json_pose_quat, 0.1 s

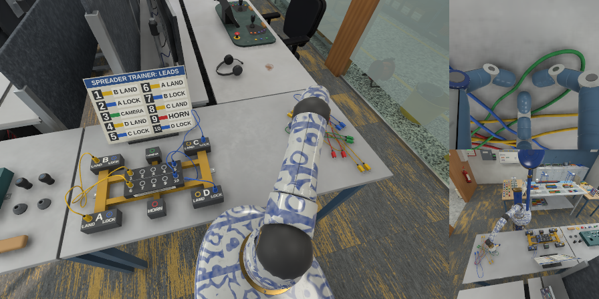R 560 -374 799, 0 0 -100, 98 -22 0, 23, tips 0 -20 132, 17 10 132, -16 10 132. Base. Camera 10 135 1584, 56 -13 -81, -23 -97 0
{"arm": {"position": [0.560, -0.374, 0.799], "rotation": [0.000, -0.781, -0.625, -0.003], "gripper": 0.023, "thumb": [0.000, -0.020, 0.132], "index": [0.017, 0.010, 0.132], "middle": [-0.016, 0.010, 0.132]}, "base": [0.000, 0.000, 0.000]}

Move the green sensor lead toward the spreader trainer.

{"arm": {"position": [0.560, -0.374, 0.797], "rotation": [0.001, -0.781, -0.625, -0.003], "gripper": 0.014, "thumb": [0.000, -0.015, 0.132], "index": [0.013, 0.008, 0.132], "middle": [-0.013, 0.008, 0.132]}}
